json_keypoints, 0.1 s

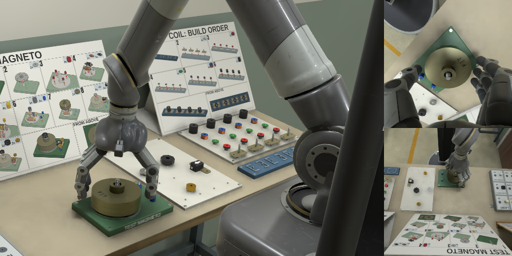R 543 50 62, 1 0 -100, 71 71 0, 124, tips 0 -75 176, 30 73 178, 0 73 178, -30 73 178. Camera -412 871 778, 62 -68 -40, -70 -71 11
{"arm": {"points": [541.9, 50.5, 182.3, 491.5, -0.8, 62.1, 593.6, 101.1, 62.4], "thumb": [0.0, -74.9, 176.0], "index": [30.3, 72.6, 178.0], "middle": [0.0, 72.6, 178.1], "ring": [-30.3, 72.6, 178.1]}}

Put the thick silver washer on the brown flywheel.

{"arm": {"points": [542.0, 50.7, 203.2, 491.5, -0.7, 83.0, 593.8, 101.3, 83.3], "thumb": [0.0, -75.3, 175.9], "index": [30.3, 73.1, 178.6], "middle": [0.0, 72.4, 178.4], "ring": [-30.3, 72.5, 178.6]}}
